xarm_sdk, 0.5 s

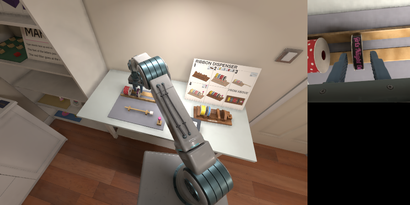R 618 336 877, 0 0 -100, -16 -99 0, 40. Base. Camera -3 158 1568, 60 6 -80, 10 -99 0
arm.set_servo_cartesian([617.9, 336.2, 876.7, -179.9, 0.1, -9.0])
arm.set_gripper_position(307)
base.move(0.0, 0.0, 0.0)

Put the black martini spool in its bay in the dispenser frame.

arm.set_servo_cartesian([617.9, 336.6, 876.1, -179.8, 0.0, -9.0])
arm.set_gripper_position(0)
base.move(-0.1, 0.0, 0.0)
